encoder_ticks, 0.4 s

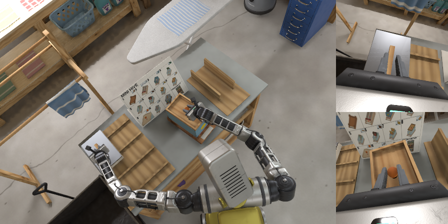R joints 64 -5 -58 66 -145 59 20, 606 151 1007, 59 50 -64, 64 -77 -1, 27. L joints 77 80 -100 53 -88 25 14, 471 747 935, 59 41 -69, 57 -82 0, 20. Torso joints 435. Base. Camera -118 105 2486, 44 10 -89, -11 -98 -16
2776,1988,1393,2796,401,2718,2270,27,2929,2961,911,2654,1043,2337,2203,20,435,0,0,2048

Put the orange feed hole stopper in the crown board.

2773,1990,1390,2795,401,2714,2267,17,2929,2961,911,2655,1042,2337,2203,20,435,0,0,2048
